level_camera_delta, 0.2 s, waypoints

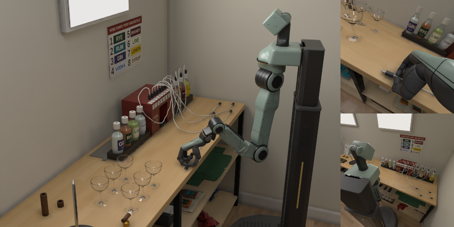R 93 1127 2126, -10 96 -26, -94 -1 33, 0, tips 23 44 129, 25 65 131, 8 52 90, -13 49 79. Base. Camera 1125, 0 37 93, 100 0 0

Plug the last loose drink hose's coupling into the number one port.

R499502500500500500501t499502500i500497498m500500500r500500500 B500500500
